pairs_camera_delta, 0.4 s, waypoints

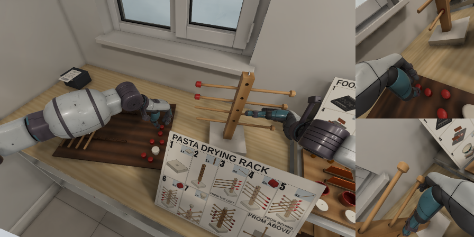R 316 -22 682, -66 -22 71, 74 -6 67, 119, tips 21 -14 152, 30 130 153, 6 130 155. L -77 21 838, 0 67 75, -74 50 -45, 23, tips 22 -36 153, 33 -79 155, 9 -80 155. Base. Head 17 48. Camera 686, 0 -67 -74

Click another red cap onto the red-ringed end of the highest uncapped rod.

R: position x=+0 y=+0 z=+0 grip=-1 thumb thumb_x=+0 thumb_y=+0 thumb_z=+0 index index_x=+0 index_y=+0 index_z=+0 middle middle_x=+0 middle_y=-1 middle_z=+0 | L: position x=-2 y=+14 z=+15 rotation rx=-0.3 ry=-0.2 rz=+0.1 grip=+1 thumb thumb_x=+0 thumb_y=+0 thumb_z=+0 index index_x=+0 index_y=+0 index_z=+0 middle middle_x=+0 middle_y=+0 middle_z=+0 | base forward=+0 left=+0 turn_left=+0.0
